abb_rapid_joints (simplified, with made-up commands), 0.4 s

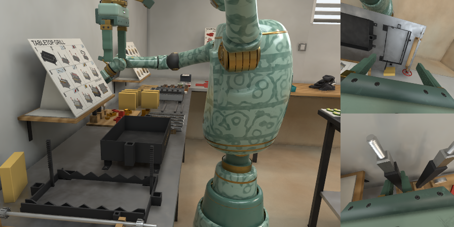R joints 75 37 -66 61 -145 52 14, 753 -339 216, 77 1 -64, 1 -100 0, 20. L joints -1 135 12 103 164 -99 49, 401 387 434, 0 0 -100, 0 100 0, 110. Torso joints 342. Base. Camera 186 1104 484, 9 -96 -27, -99 -10 3
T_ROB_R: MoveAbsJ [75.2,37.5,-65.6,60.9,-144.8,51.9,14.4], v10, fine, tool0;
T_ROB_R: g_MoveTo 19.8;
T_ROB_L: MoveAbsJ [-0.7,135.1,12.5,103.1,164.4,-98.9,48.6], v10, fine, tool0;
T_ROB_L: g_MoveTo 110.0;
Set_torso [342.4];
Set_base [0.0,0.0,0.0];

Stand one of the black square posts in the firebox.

T_ROB_R: MoveAbsJ [76.0,49.6,-64.9,81.0,-140.0,58.2,10.4], v300, fine, tool0;
T_ROB_R: g_MoveTo 0.1;
T_ROB_L: MoveAbsJ [-0.6,135.0,12.5,103.3,164.3,-98.8,48.6], v10, fine, tool0;
Set_base [-0.1,0.0,0.0];
